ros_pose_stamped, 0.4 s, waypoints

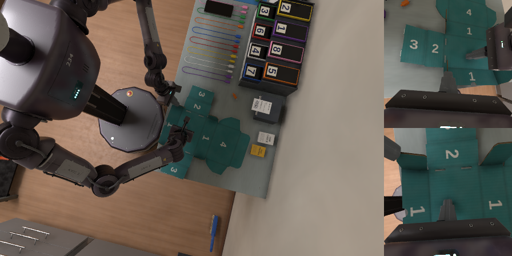R 465 11 17, 1 38 -93, 100 -1 0, 0. L 389 108 84, 46 -16 -87, -6 -99 15, 0. Base. Camera 551 -105 1246, -4 11 -99, 94 33 -1
right_pose: {position: {x: 0.4649, y: 0.0110, z: 0.0175}, orientation: {x: -0.698, y: -0.690, z: -0.138, w: 0.134}}
right_gripper: {position: 0.0000}
left_pose: {position: {x: 0.3892, y: 0.1076, z: 0.0837}, orientation: {x: 0.967, y: -0.010, z: 0.240, w: 0.083}}
left_gripper: {position: 0.0000}
base: {forward: 0.0000, left: 0.0000, turn_left: 0.000}

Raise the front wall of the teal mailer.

right_pose: {position: {x: 0.4646, y: 0.0108, z: 0.0090}, orientation: {x: -0.699, y: -0.690, z: -0.135, w: 0.134}}
left_pose: {position: {x: 0.4366, y: 0.1090, z: 0.0817}, orientation: {x: 0.967, y: -0.008, z: 0.240, w: 0.081}}
base: {forward: 0.0002, left: 0.0001, turn_left: 0.000}
